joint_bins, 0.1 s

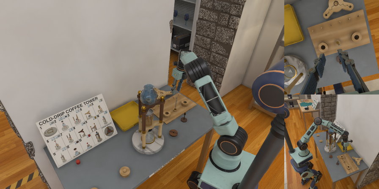R joints 6 38 -52 90 37 64 -45, 458 -356 996, 11 -4 -99, -37 -93 -1, 41. Torso joints 330. Base. Camera 62 721 1846, 42 -66 -62, -85 -53 -1

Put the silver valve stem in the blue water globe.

133 131 131 128 131 123 123 75 128 128 128 128
